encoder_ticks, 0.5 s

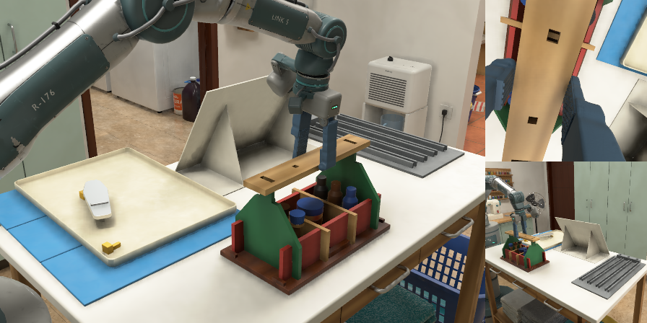R joints 4 53 58 7 70 -5, 745 -17 1059, -1 11 -99, 1 99 11, 55. Torso joints 264. Base. Camera -81 -671 1513, 65 64 -41, 70 -71 -1
2089,2650,2704,2126,2845,1987,55,264,0,0,2048

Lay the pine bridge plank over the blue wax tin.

2088,2667,2698,2122,2838,1989,45,264,0,0,2048
